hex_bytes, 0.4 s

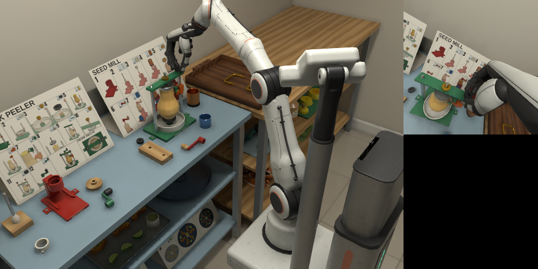R -119 734 1464, -10 99 -8, -72 -1 69, 19, tips 21 45 176, 34 85 178, 8 86 177, -14 61 79, -31 60 73. Base. Camera 985, -2 59 80, 100 4 0

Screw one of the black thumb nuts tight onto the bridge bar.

8028007F8797800B03F72800800800800800800800800800800800800800800800800800800
